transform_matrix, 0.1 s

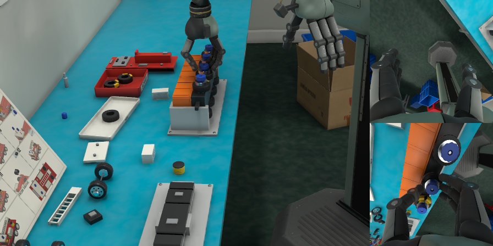R 451 -174 157, 1 0 -100, -98 20 -1, 32, tips 0 -25 145, 23 24 146, 0 25 147, -23 24 146. L 420 243 318, 0 0 -100, 0 -100 0, 126, tips 0 76 145, 23 -74 147, 0 -74 147, -23 -74 147. Base. Camera 1194 1143 808, -40 -78 -49, -87 49 -7
right matrix: -0.200 -0.980 0.009 0.451 -0.980 0.200 0.000 -0.174 -0.002 -0.009 -1.000 0.157; gripper: 0.032; thumb: 0.000 -0.025 0.145; index: 0.023 0.024 0.146; middle: 0.000 0.025 0.147; ring: -0.023 0.024 0.146
left matrix: 1.000 0.001 -0.002 0.420 0.001 -1.000 0.000 0.243 -0.002 0.000 -1.000 0.318; gripper: 0.126; thumb: 0.000 0.076 0.145; index: 0.023 -0.074 0.147; middle: 0.000 -0.074 0.147; ring: -0.023 -0.074 0.147
base: 0.000 0.000 0.000

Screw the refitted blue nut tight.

right matrix: 0.284 -0.959 0.007 0.451 -0.959 -0.284 0.004 -0.173 -0.002 -0.008 -1.000 0.157; gripper: 0.033; thumb: 0.000 -0.027 0.145; index: 0.023 0.023 0.146; middle: 0.000 0.024 0.147
